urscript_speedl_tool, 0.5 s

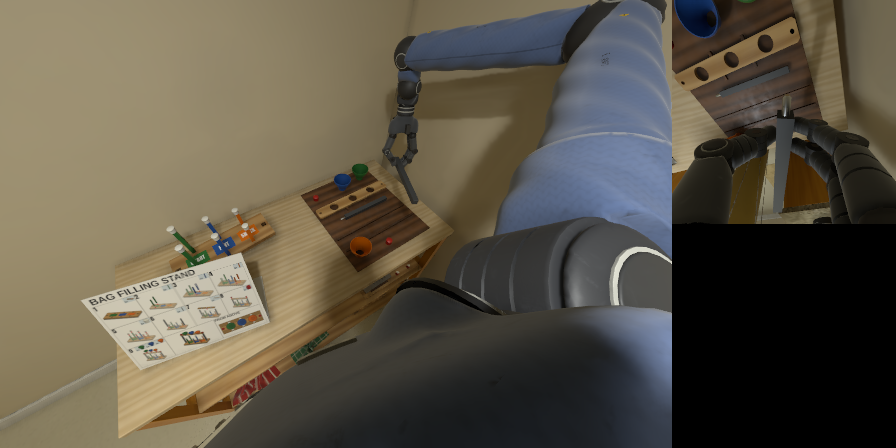R 254 586 759, 3 97 -26, 99 1 13, 14, tips 0 -19 176, 15 17 178, -15 18 178. Base. Head -31 53. Camera 868, 0 80 60, 100 0 0

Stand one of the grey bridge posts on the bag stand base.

speedl(in_tool([-0.160, -0.124, -0.162, 0.23, -0.18, 0.96]), a=5)
rq_move(255)
set_thumb([0.000, 0.000, 0.000])
set_index([0.000, 0.000, 0.000])
set_middle([0.000, -0.002, -0.003])
set_base([0.000, 0.000, 0.000])
set_head([0.00, 0.00])
